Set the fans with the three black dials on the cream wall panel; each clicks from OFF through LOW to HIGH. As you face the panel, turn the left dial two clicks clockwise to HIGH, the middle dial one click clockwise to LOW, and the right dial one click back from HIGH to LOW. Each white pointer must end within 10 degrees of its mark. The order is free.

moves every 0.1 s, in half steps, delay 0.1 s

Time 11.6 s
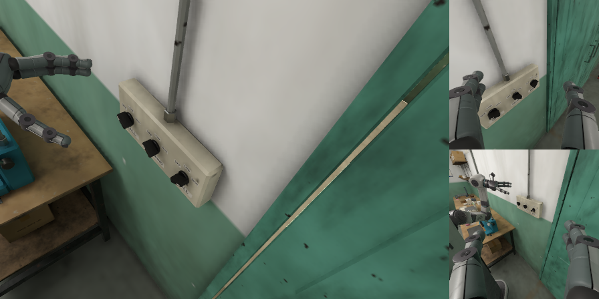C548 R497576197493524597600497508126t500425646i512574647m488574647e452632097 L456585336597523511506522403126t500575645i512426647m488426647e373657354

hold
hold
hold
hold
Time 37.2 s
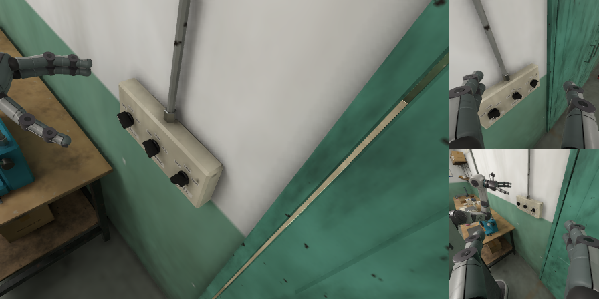C548 R497576197493524597600497508126t500425646i512574647m488574647e452632097 L456585336597523511506522403126t500575645i512426647m488426647e373657354

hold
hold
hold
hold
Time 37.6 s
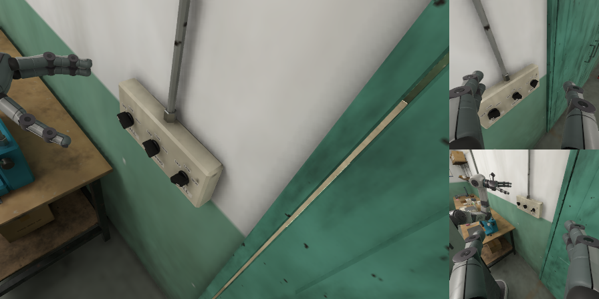C548 R497576197493524597600497508126t500425646i512574647m488574647e452632097 L456585336597523511506522403126t500575645i512426647m488426647e373657354

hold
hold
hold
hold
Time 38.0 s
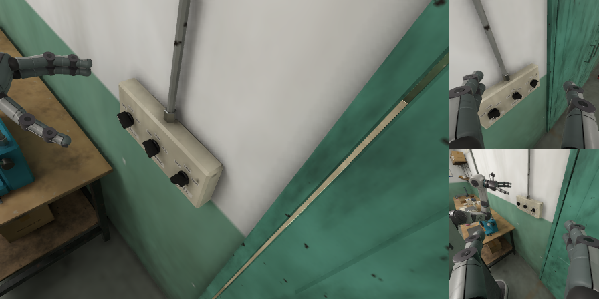C548 R497576197493524597600497508126t500425646i512574647m488574647e452632097 L456585336597523511506522403126t500575645i512426647m488426647e373657354

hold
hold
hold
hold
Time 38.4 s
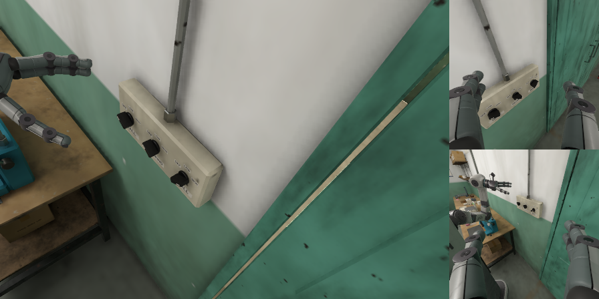C548 R497576197493524597600497508126t500425646i512574647m488574647e452632097 L456585336597523511506522403126t500575645i512426647m488426647e373657354

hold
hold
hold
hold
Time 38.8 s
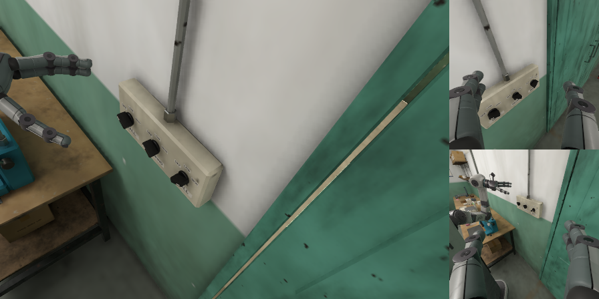C548 R497576197493524597600497508126t500425646i512574647m488574647e452632097 L456585336597523511506522403126t500575645i512426647m488426647e373657354

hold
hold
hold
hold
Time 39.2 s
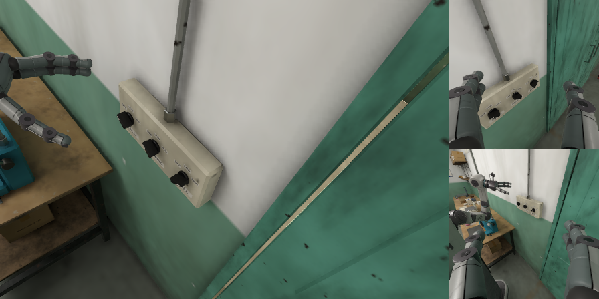C548 R497576197493524597600497508126t500425646i512574647m488574647e452632097 L456585336597523511506522403126t500575645i512426647m488426647e373657354

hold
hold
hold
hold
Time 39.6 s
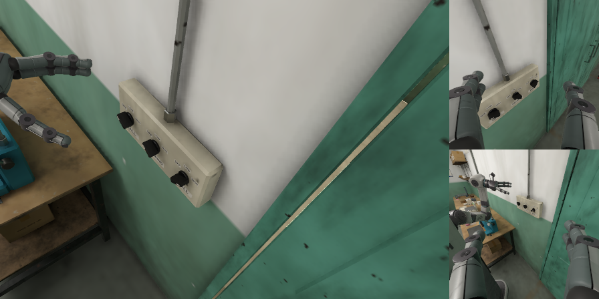C548 R497576197493524597600497508126t500425646i512574647m488574647e452632097 L456585336597523511506522403126t500575645i512426647m488426647e373657354

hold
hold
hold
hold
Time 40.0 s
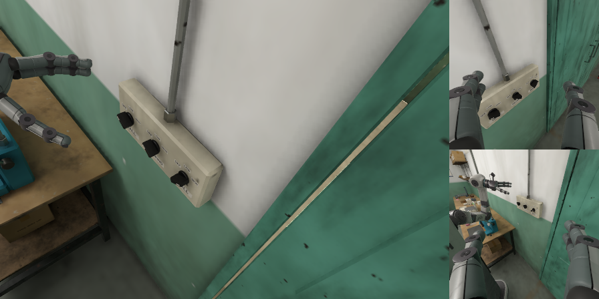C548 R497576197493524597600497508126t500425646i512574647m488574647e452632097 L456585336597523511506522403126t500575645i512426647m488426647e373657354

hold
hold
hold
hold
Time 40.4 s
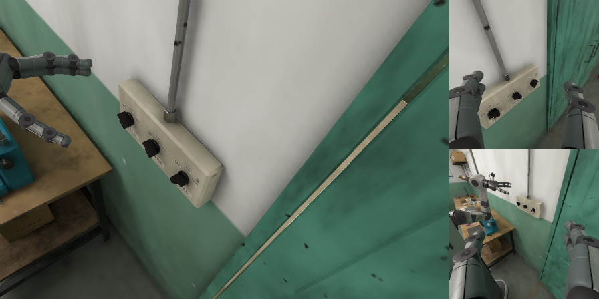C548 R497576197493524597600497508126t500425646i512574647m488574647e452632097 L456585336597523511506522403126t500575645i512426647m488426647e373657354

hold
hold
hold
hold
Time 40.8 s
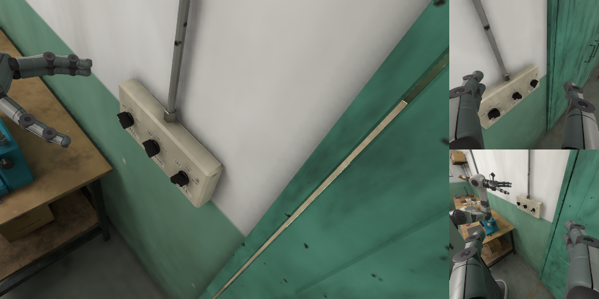C548 R497576197493524597600497508126t500425646i512574647m488574647e452632097 L456585336597523511506522403126t500575645i512426647m488426647e373657354

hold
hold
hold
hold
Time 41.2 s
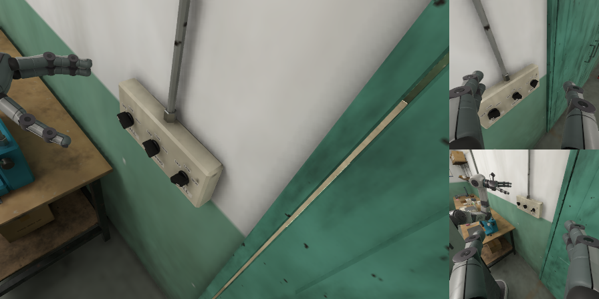C548 R497576197493524597600497508126t500425646i512574647m488574647e452632097 L456585336597523511506522403126t500575645i512426647m488426647e373657354

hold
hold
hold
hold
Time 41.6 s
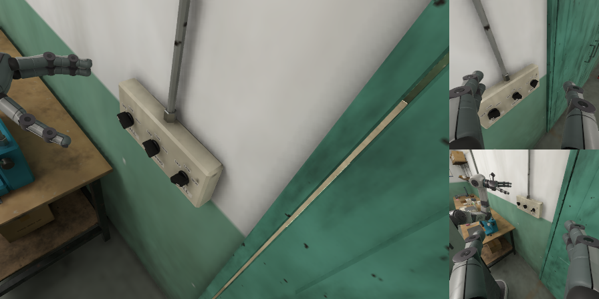C548 R497576197493524597600497508126t500425646i512574647m488574647e452632097 L456585336597523511506522403126t500575645i512426647m488426647e373657354

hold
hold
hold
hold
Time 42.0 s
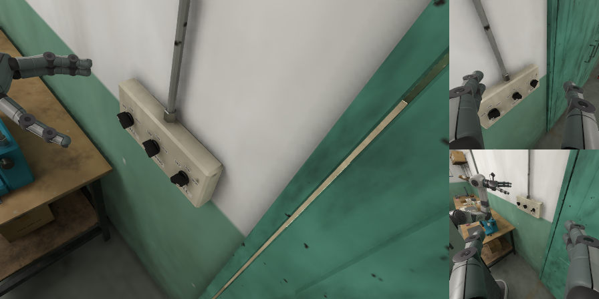C548 R497576197493524597600497508126t500425646i512574647m488574647e452632097 L456585336597523511506522403126t500575645i512426647m488426647e373657354

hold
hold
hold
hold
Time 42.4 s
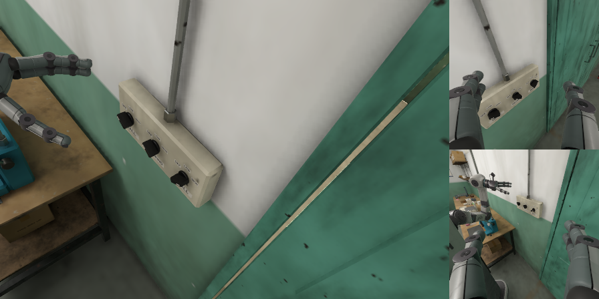C548 R497576197493524597600497508126t500425646i512574647m488574647e452632097 L456585336597523511506522403126t500575645i512426647m488426647e373657354

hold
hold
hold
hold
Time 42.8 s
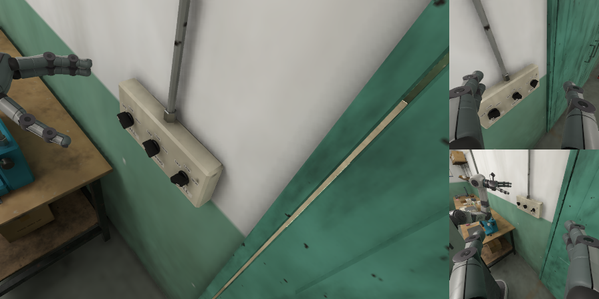C548 R497576197493524597600497508126t500425646i512574647m488574647e452632097 L456585336597523511506522403126t500575645i512426647m488426647e373657354

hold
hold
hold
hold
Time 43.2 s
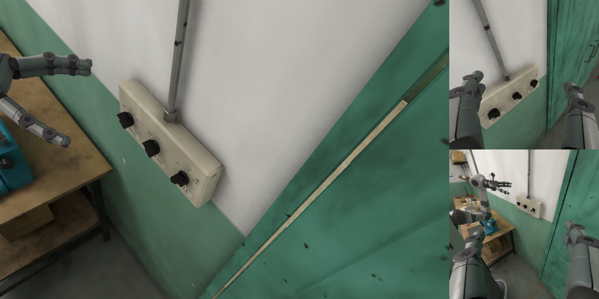C548 R497576197493524597600497508126t500425646i512574647m488574647e452632097 L456585336597523511506522403126t500575645i512426647m488426647e373657354

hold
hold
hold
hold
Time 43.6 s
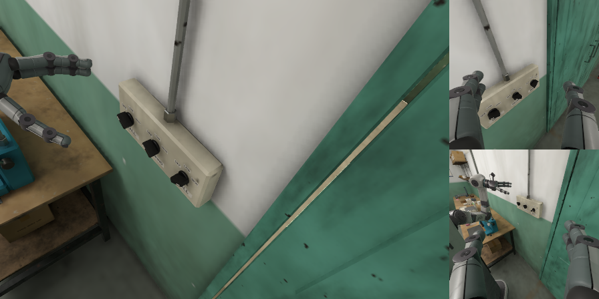C548 R497576197493524597600497508126t500425646i512574647m488574647e452632097 L456585336597523511506522403126t500575645i512426647m488426647e373657354

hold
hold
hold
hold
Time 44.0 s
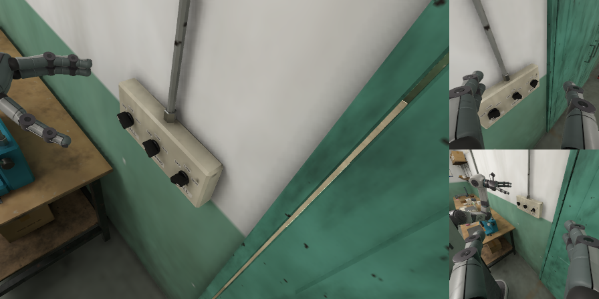C548 R497576197493524597600497508126t500425646i512574647m488574647e452632097 L456585336597523511506522403126t500575645i512426647m488426647e373657354

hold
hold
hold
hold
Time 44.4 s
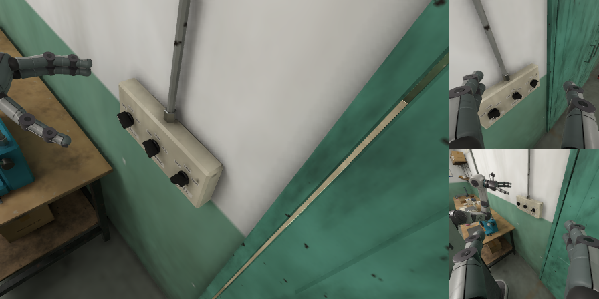C548 R497576197493524597600497508126t500425646i512574647m488574647e452632097 L456585336597523511506522403126t500575645i512426647m488426647e373657354

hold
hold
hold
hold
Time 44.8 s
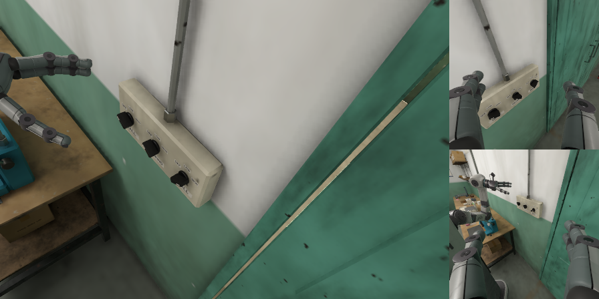C548 R497576197493524597600497508126t500425646i512574647m488574647e452632097 L456585336597523511506522403126t500575645i512426647m488426647e373657354

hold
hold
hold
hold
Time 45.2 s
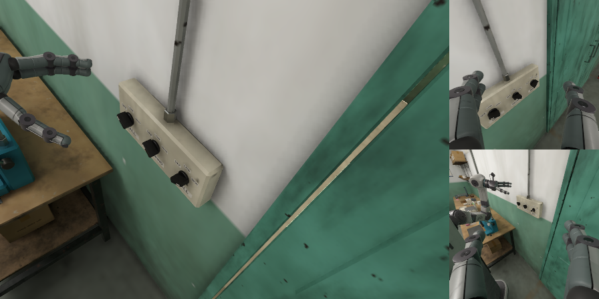C548 R497576197493524597600497508126t500425646i512574647m488574647e452632097 L456585336597523511506522403126t500575645i512426647m488426647e373657354

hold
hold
L504500493497506500500t500496500i500504500m500504500
L511500485492512500500t500490500i500510500m500510500
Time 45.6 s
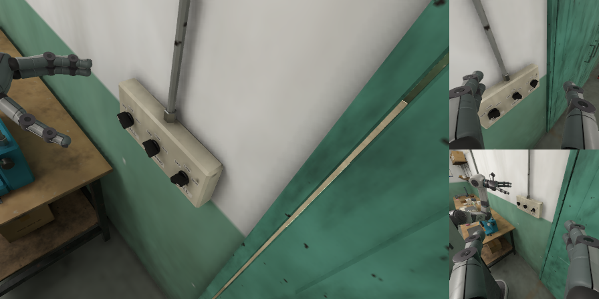C548 R497576197493524597600497508126t500425646i512574647m488574647e452632097 L456585336597523511506522403126t500575645i512426647m488426647e373657354

L517500478487518502500t500488500i500512500m500512500
L521500473485524502500t500490500i500511500m500511500
L525498469482528502500t500492500i500511500m500511500
L526496465480530504500t500494500i500511500m500511500
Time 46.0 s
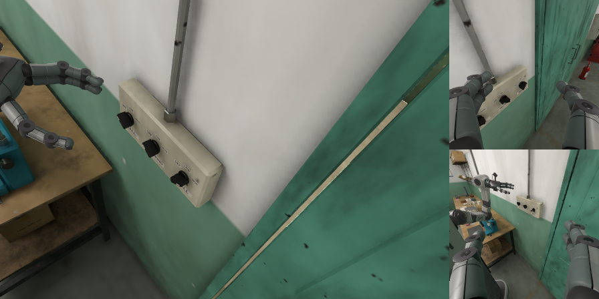C548 R497576197493524597600497508126t500425646i512574647m488574647e452632097 L461586331597525494491511401105t500562646i512440647m488440647e375657354

L528494460480532504500t500495500i500511500m500511500
L529492459480532504500t500494500i500511500m500511500
L532488459480532504500t500493500i500511500m500511500
L534486456479532505500t500492500i500511500m500511500
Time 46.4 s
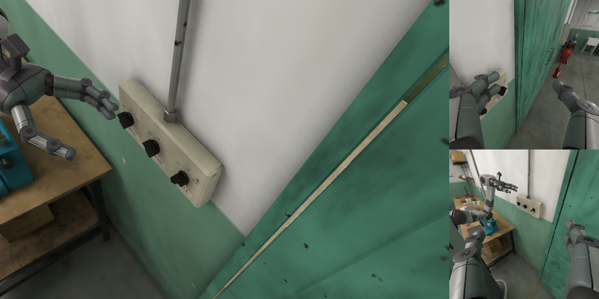C548 R497576197493524597600497508126t500425646i512574647m488574647e452632097 L467585322591526468468497405084t500554646i512454647m488454647e378655355

L540484452482532508500t500491500i500512500m500512500
L545486449485530511500t500491500i500512500m500512500
L548496452494524516500t500491500i500512500m500512500
L551508455502518518500t500491500i500506500m500506500
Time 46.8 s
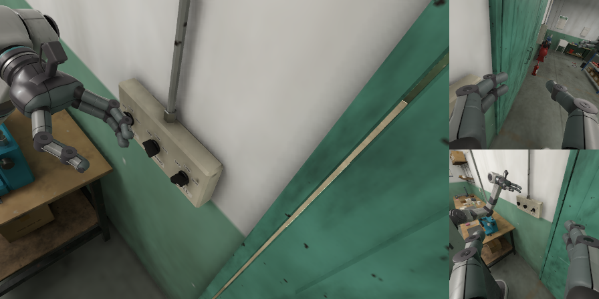C548 R497576197493524597600497508126t500425646i512574647m488574647e451632097 L477583312579527446449482416060t500544646i512467647m488467647e381647358

L545520465512508519500t500489500i500505500m500505500e500414518
L536534478521500522500t500488500e513432509
L523542489527494521500t500497499i500505499m500505499e526464501
L515546495528488520500t500487496i500511497m500511497e539482495
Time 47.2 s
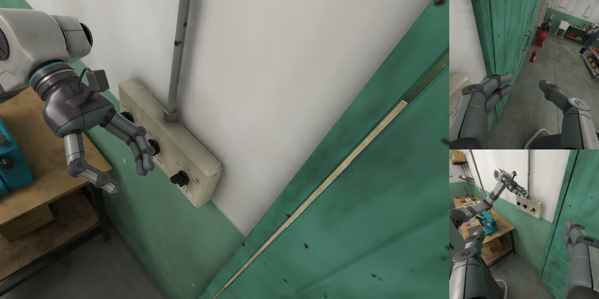C548 R497576197493524597600497508126t500425646i512574647m488574647e452632097 L486589306571545447448483416041t500531646i512474647m488474647e382630361

L513548498529486518500t500497499i500501499m500501499e541494494
L510544501531484517500t500490498i500504499m500504499e538494494
L509538502531480514500t500502502i500494502m500494502
L507536504530478511500i500495501m500495501
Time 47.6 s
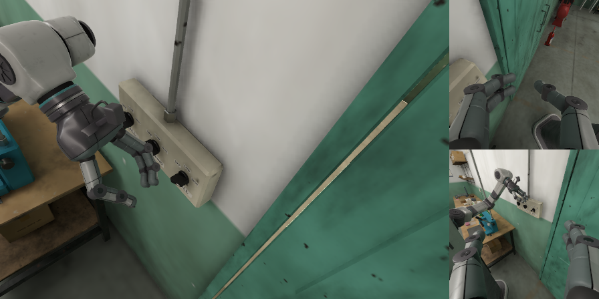C548 R497576197493524597600497508126t500425646i512574647m488574647e452632097 L489600307569564466459496409028t500523644i512479645m488479645e389627361

L509532505529478510500
L510530507529478507500i500498500m500498500
L510528509530476505500
L509526511530474503500
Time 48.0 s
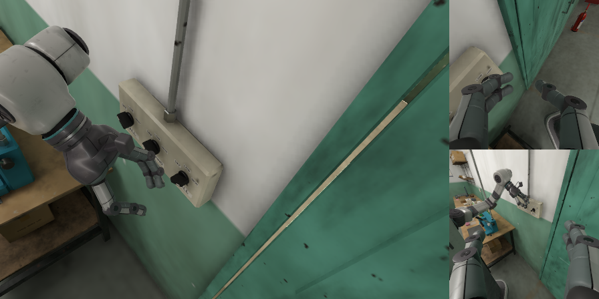C548 R497576197493524597600497508126t500425646i512574647m488574647e452632097 L492607309568573492474514404036t500527646i512474646m488474646e396625359

L509522511528474498500
L511520512528476496500
L511520512529478494500
L511520515529478491500
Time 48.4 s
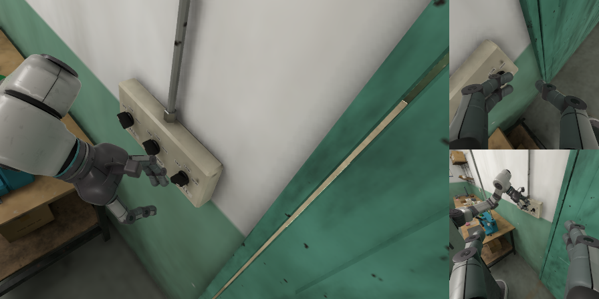C548 R497576197493524597600497508126t500425646i512574647m488574647e452632097 L495613313568571520492535406036t500527646i512474646m488474646e401624357

L509520516531478490500
L508522518531482490500
L505522518532484488500
L504524520533486487500
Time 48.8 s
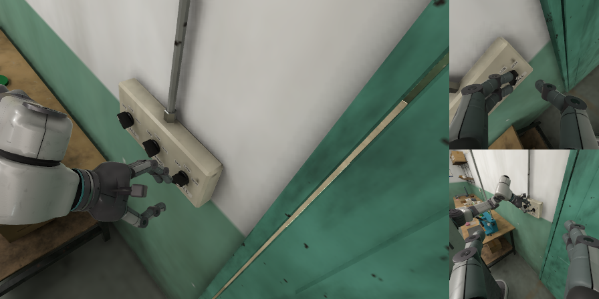C548 R497576197493524597600497508126t500425646i512574647m488574647e452632097 L497617316568560542507552415036t500527646i512474646m488474646e404624356

L503528521533490490500
L500532521535494491500
L497534521535496491500
L494532519532498494500
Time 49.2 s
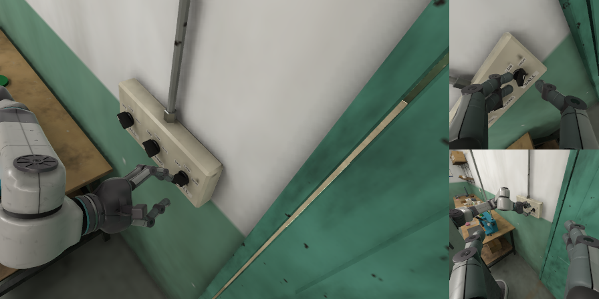C548 R497576197493524597600497508126t500425646i512574647m488574647e452632097 L498624322568539562519573434036t500527646i512474646m488474646e402625357

L492528515527502497500
L492522512521502497500
L493516507514502499500
hold
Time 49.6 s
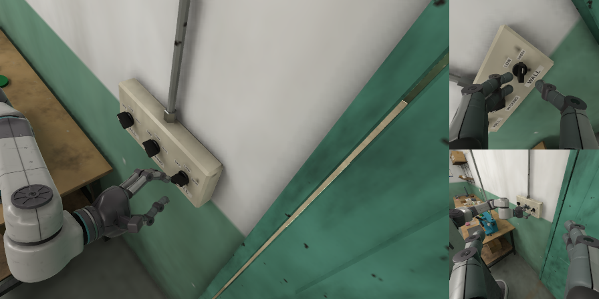C548 R497576197493524597600497508126t500425646i512574647m488574647e452632097 L497630325569525568520583449036t500527646i512474646m488474646e397627358

hold
L499498499500500500500
hold
hold
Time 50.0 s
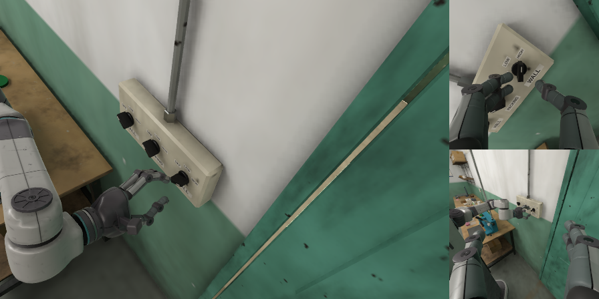C548 R497576197493524597600497508126t500425646i512574647m488574647e452632097 L497630326569524568520584450036t500527646i512474646m488474646e396627359

hold
hold
hold
hold
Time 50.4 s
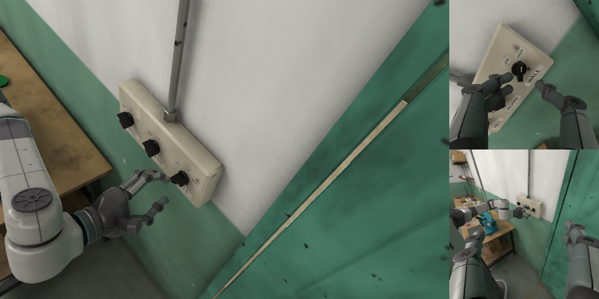C548 R497576197493524597600497508126t500425646i512574647m488574647e452632097 L497630326569524568520584450036t500527646i512474646m488474646e396627359

hold
hold
hold
hold
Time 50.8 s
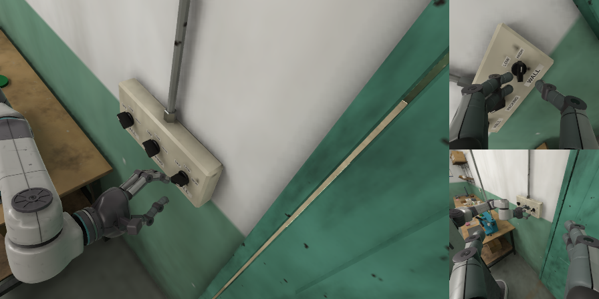C548 R497576197493524597600497508126t500425646i512574647m488574647e452632097 L497630326569524568520584450036t500527646i512474646m488474646e396627359

hold
hold
hold
hold
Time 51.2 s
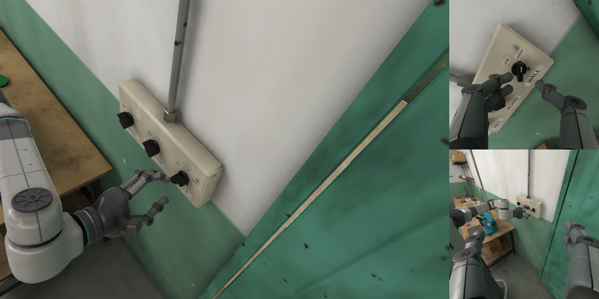C548 R497576197493524597600497508126t500425646i512574647m488574647e452632097 L497630326569524568520584450036t500527646i512474646m488474646e396627358

hold
L506496508t500496500i500503500m500503500
L515496516t500494499i500505500m500505500
L521498522
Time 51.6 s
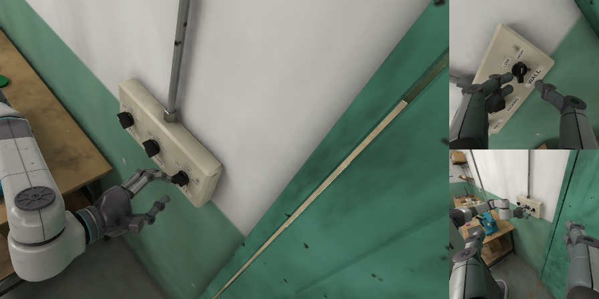C548 R497576197493524597600497508126t500425646i512574647m488574647e452632097 L498630327569524568520584450033t500525646i512475646m488475646e396627359

L521498522t500495500i500505500m500505500
L517498518t500496500i500504500m500504500
L511498512t500496500i500504500m500504500
L506498508t500495500i500505500m500505500
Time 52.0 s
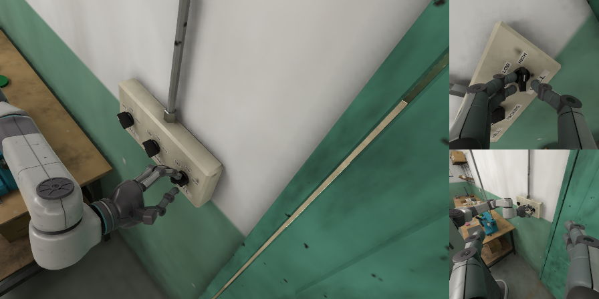C548 R497576197493524597600497508126t500425646i512574647m488574647e452632097 L503630331569524568520584450021t500519645i512481646m488481646e396627359

L503496505
Lt500496500i500505500m500505500
Lt500496500i500505500m500505500
L499498499t500496500i500504500m500505500
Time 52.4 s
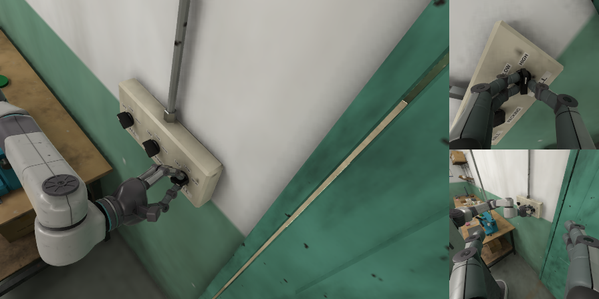C548 R497576197493524597600497508126t500425646i512574647m488574647e452632097 L504630332569524568520584450011t500514645i512486646m488486646e396627359

Lt500501500i500505500m500502500
Lt500495498i500504499m500504499
Lt500482491i500513494m500514494
Lt500471484i500521489m500523489
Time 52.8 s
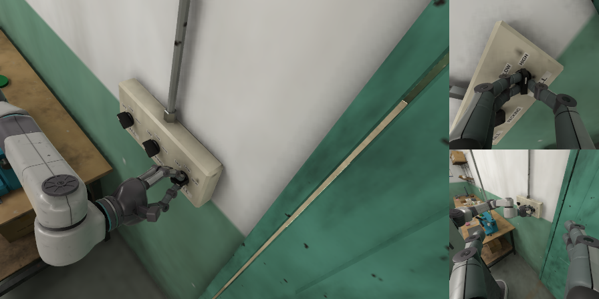C548 R497576197493524597600497508126t500425646i512574647m488574647e452632097 L504630332569524568520584450008t500513645i512489647m488488647e396627359

L499498499499498499500t500470481i500524487m500525487
L497498497491496489500t500470481m500525487
L497498497479492478500
L496496499464488465500e500500500
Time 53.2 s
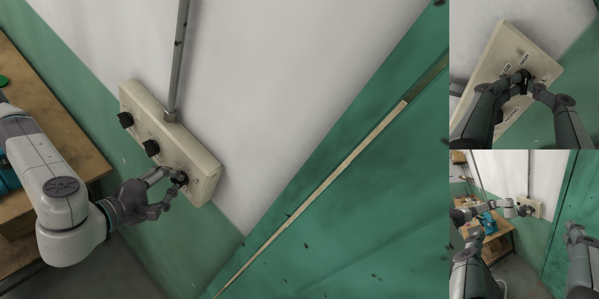C548 R497576197493524597600497508126t500425646i512574647m488574647e452632097 L504630332569524569526581447005t500511644i512490646m488488646e397628358

L496496499454484456500m500526486
L496496499449484449500e503496497
L496496499449482449500
L496496499448482450500
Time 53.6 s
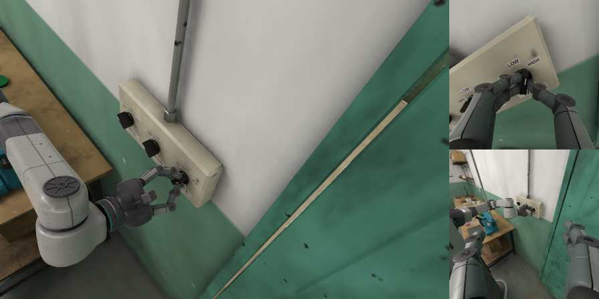C548 R497576197493524597600497508126t500425646i512574647m488574647e451632097 L504630332569524568554546430004t500510644i512490646m488488646e396627358

L496496499449482452500e504502498
L496496499458486460500
L496496499470490470500t500472483m500527485
L494496500482494484500
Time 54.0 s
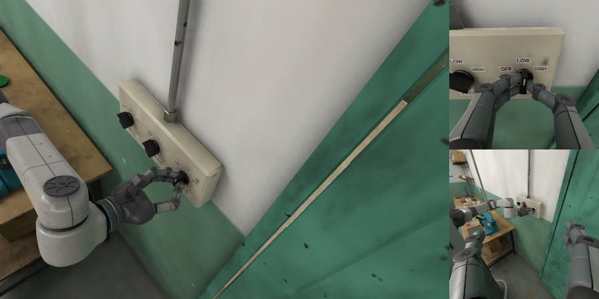C548 R497576197493524597600497508126t500425646i512574647m488574647e451632097 L504630332569524568569503428004t500510644i512490646m488488647e396628358

hold
hold
hold
hold
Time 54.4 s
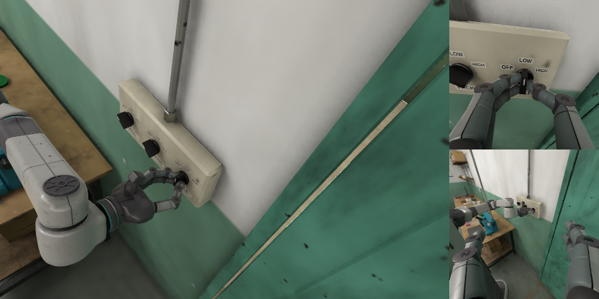C548 R497576197493524597600497508126t500425646i512574647m488574647e451632097 L504630332570524568570496429004t500510644i512490646m488488647e396628358

hold
hold
L493496499t500485493i500512495m500515494
L491496498t500500499i500501500m500501500
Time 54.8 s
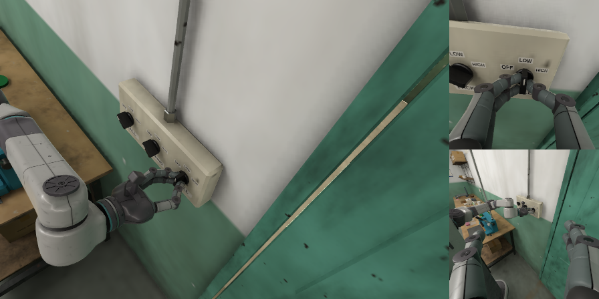C548 R497576197493524597600497508126t500425646i512574647m488574647e451632097 L504630332570524568570496429004t500510644i512490646m488488647e396628358

L487496491t500501500i500499500m500499500
L479496484t500501500i500499500m500498500
L470496476499498499500t500500499i500498499m500498499
L465496476496498496500t500501499i500497499m500497499
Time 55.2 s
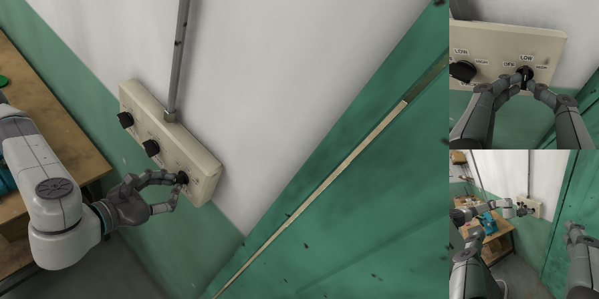C548 R497576197493524597600497508126t500425646i512574647m488574647e451632097 L501630330569524568571496430008t500512644i512489646m488486647e396628358

L464496489488496489500t500509500i500491500m500492499
L463498505480492480500t500513501i500487501m500489500
L467498516476490476500t500512501
L471498520476492476500t500507501
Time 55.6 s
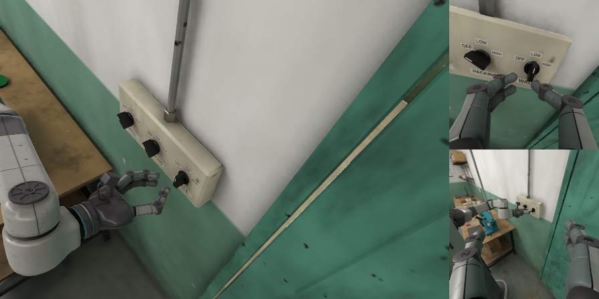C548 R497576197493524597600497508126t500425646i512574647m488574647e451632097 L495630328569524568572484433023t500520644i512481646m488479646e393628359

L473496521478492477500i500497500
L473496521478492477500
L473496521478492477500
L474498523475492477500
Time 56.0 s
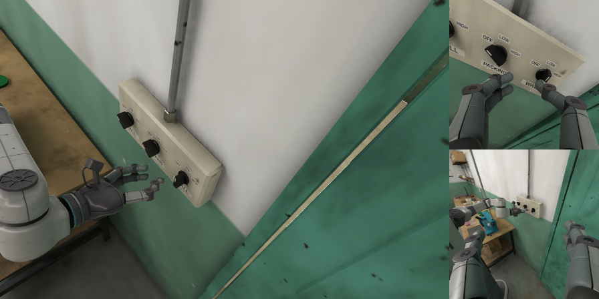C548 R497576197493524597600497508126t500425646i512574647m488574647e451632097 L489630333569524568571457443035t500526645i512475646m488474647e384625362

L476498521475492477500
L477498523476490476500
L476496524476490476500
L476496524477492477500
